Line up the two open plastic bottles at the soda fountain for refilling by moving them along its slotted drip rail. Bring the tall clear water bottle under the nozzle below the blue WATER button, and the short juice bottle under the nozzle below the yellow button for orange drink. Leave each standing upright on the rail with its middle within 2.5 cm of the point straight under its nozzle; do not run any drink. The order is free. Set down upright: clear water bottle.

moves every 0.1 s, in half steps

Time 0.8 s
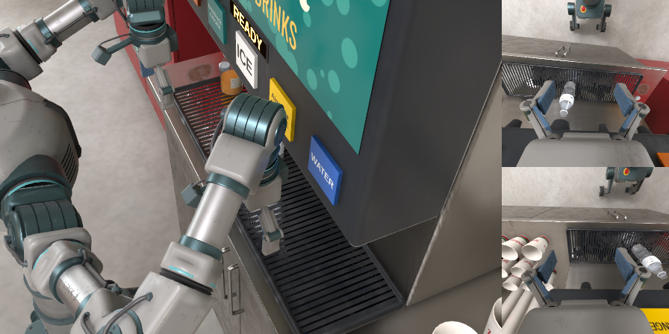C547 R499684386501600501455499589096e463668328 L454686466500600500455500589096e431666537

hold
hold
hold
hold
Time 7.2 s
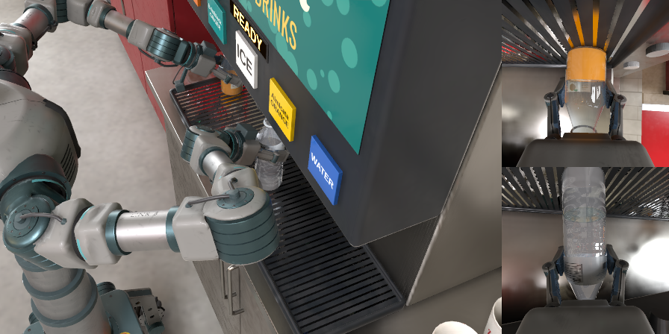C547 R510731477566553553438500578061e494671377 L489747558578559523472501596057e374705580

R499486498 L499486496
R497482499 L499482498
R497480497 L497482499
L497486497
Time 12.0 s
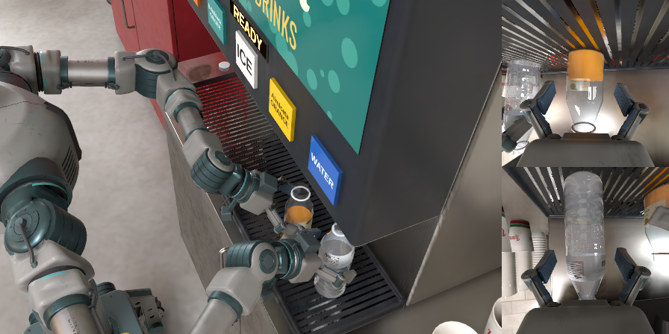C547 R537730405571555543448499586096e454700315 L522746440580560497503500600096e443711514

R447480473492500512500 L441480501501500508500
R435476465491500514500e457524482 L426478503500500511500
R427474460489500517500e456528487 L416476504500500511500
R427476461488500520500e461528487 L418474504502500510500
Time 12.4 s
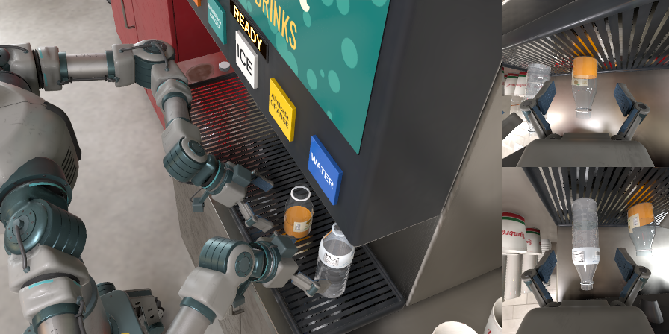C547 R525726398566564540448500586096e444705311 L509742441576564497504501600096e442708520

R435478465489500517500 L426478503502500510500
R451484474492500512500 L444484504501500508500
R468488484495500508500 L463488504500500506500
R484492493 L481492501
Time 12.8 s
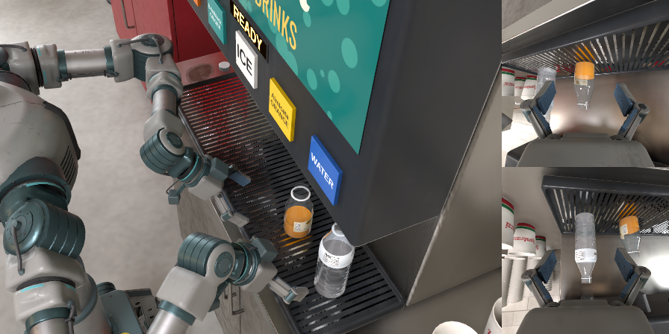C547 R514723392559572536448500586096e438708310 L496739441573569497504500600096e442706522

R495496498499500503500
hold
hold
hold
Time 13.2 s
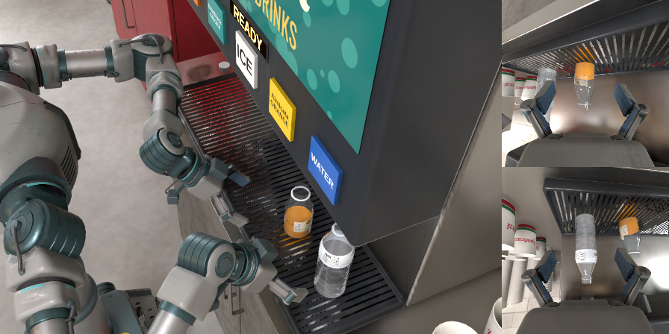C547 R514723391558573535448500586096e438708310 L496739441572569497504500600096e442706522

hold
R497496503 L494498502
R495494504 L495498504e499510498
hold
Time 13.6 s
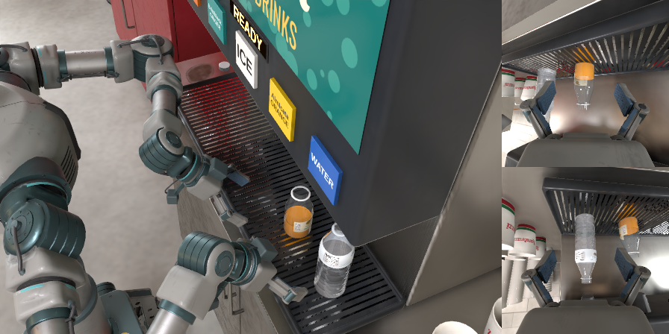C547 R514723392558573535448500586096e438708310 L496739441572569497504500600096e442706522

L496496501
hold
hold
hold
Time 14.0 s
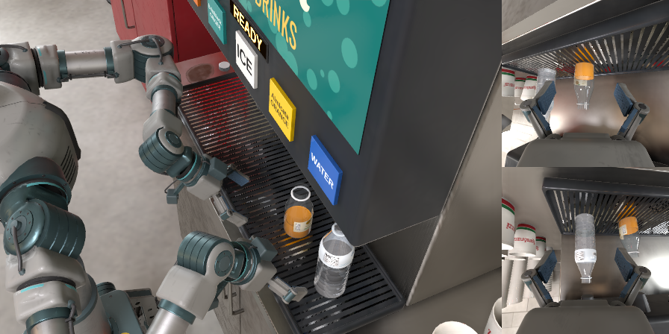C547 R514723392559573535448500586096e438708310 L495739441572569497504500600096e442707522

hold
hold
hold
hold
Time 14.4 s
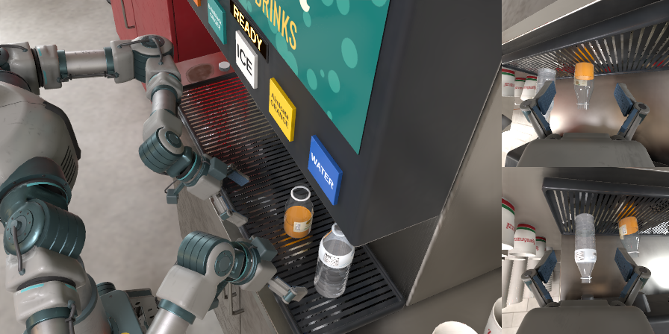C547 R514723392559573535448500586096e438708310 L495739441572569497504500600096e442707522

hold
hold
hold
hold
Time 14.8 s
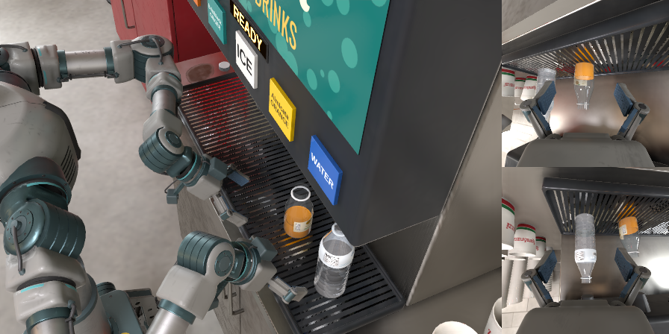C547 R514723392559573535448500586096e438708310 L495739441572569497504500600096e442707522

hold
hold
hold
hold
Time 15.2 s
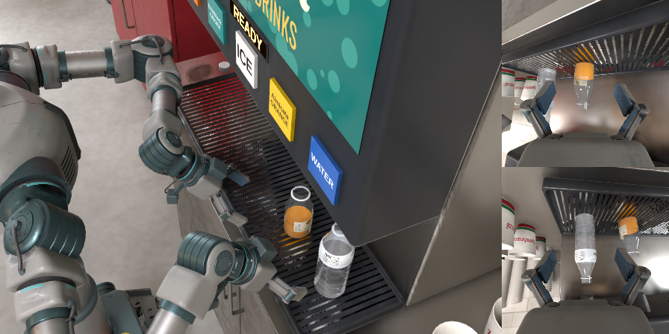C547 R514723392559573535448500586096e438708310 L495739441572569497504500600096e442707522

done
